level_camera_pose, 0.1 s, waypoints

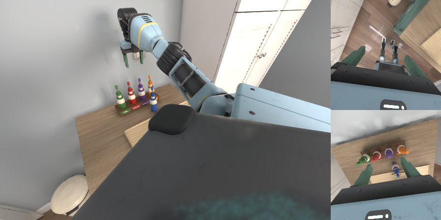R -178 243 674, -7 99 12, 81 -1 58, 80. L -318 146 -53, 0 100 0, 50 0 87, 110. Base. Head -60 42. Camera 1420, 0 67 74, 100 0 0
R456561419493599512581499558080 L421536237500600500550500587110 B500500500 E500500

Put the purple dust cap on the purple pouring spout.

R455559418492599512581499558080 L421537237500600500550500587110 E501500
